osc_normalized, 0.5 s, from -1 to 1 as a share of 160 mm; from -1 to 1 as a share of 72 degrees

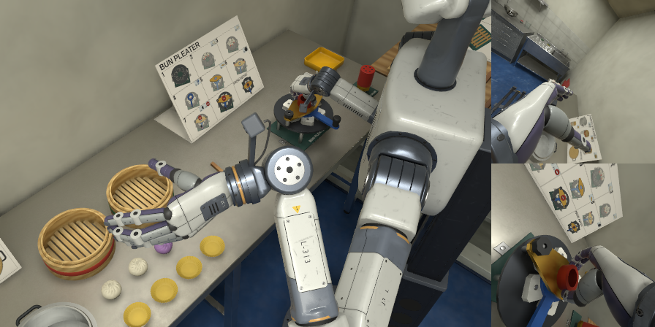R 368 -473 133, -17 -44 -88, 94 -35 0, 49, tips 15 15 124, 24 79 126, 6 78 125, -10 42 56, -22 42 51. L 438 474 667, 98 -4 -22, -3 -100 4, 96, tips 15 12 123, 21 -106 124, 4 -106 125, -13 -107 122, -28 -104 102. Base. Camera 158 839 1220, 20 -64 -74, -94 -35 4

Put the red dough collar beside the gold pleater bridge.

[0.000, 0.000, -0.008, 0.000, 0.000, 0.000, -0.33, -0.008, -0.180, 0.020, 0.008, 0.113, 0.009, 0.000, 0.114, 0.015, 0.004, -0.014, 0.017, -0.005, -0.001, 0.012, 0.000, 0.000, 0.000, 0.000, 0.000, 0.000, -1.00, 0.000, 0.000, 0.000, 0.000, 0.000, 0.000, 0.000, 0.000, 0.000, 0.000, 0.000, 0.000, 0.000, 0.000, 0.000, 0.000, 0.000, 0.000]
